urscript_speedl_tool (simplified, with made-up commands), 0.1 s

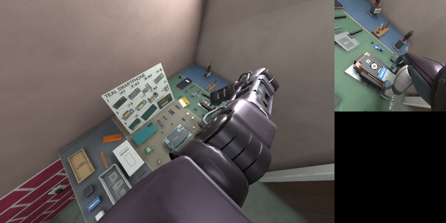R 326 670 495, -8 100 1, 72 5 69, 22, tips 13 15 91, 14 63 91, 6 37 61, -8 35 54, -18 33 49. Base. Camera 708, 0 84 55, 100 0 0

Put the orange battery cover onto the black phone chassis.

speedl(in_tool([0.000, 0.000, 0.000, 0.00, 0.00, 0.00]), a=5)
rq_move(184)
set_thumb([0.000, 0.000, 0.000])
set_index([0.000, 0.000, 0.000])
set_middle([0.000, 0.000, 0.000])
set_ring([0.000, 0.000, 0.000])
set_little([0.000, 0.000, 0.000])
set_base([0.000, 0.000, 0.00])
